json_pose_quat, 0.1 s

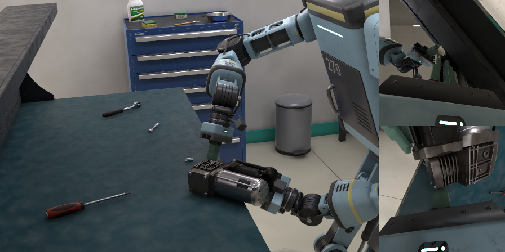R 472 -53 38, 30 29 -91, 62 66 42, 0. L 382 -2 6, 83 -40 38, 53 76 -36, 9. Base. Camera 712 1391 697, -12 -93 -34, -99 14 -5
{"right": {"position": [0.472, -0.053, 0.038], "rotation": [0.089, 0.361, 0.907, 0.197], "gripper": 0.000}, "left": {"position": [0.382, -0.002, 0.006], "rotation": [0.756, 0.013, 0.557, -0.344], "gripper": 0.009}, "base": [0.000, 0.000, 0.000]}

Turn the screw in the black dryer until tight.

{"right": {"position": [0.472, -0.052, 0.038]}, "left": {"rotation": [0.783, 0.063, 0.556, -0.272], "gripper": 0.000}}
